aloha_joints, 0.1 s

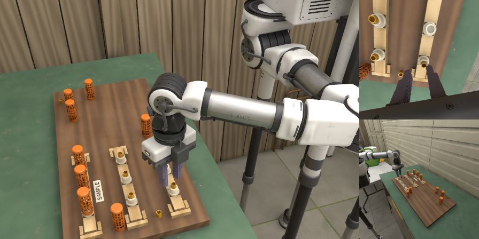R joints -97 92 83 127 85 95 37, 559 208 98, 0 1 -100, -92 -38 0, 27. Torso joints 635. Base. Camera 708 753 702, -24 -75 -62, -95 30 0
[-1.685, 1.599, 1.452, 2.220, 1.481, 1.652, 0.640, 0.25, 0.635, 0.000, 0.000, 0.000]

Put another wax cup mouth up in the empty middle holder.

[-1.673, 1.602, 1.470, 2.179, 1.493, 1.640, 0.493, 0.25, 0.635, 0.000, 0.000, 0.000]
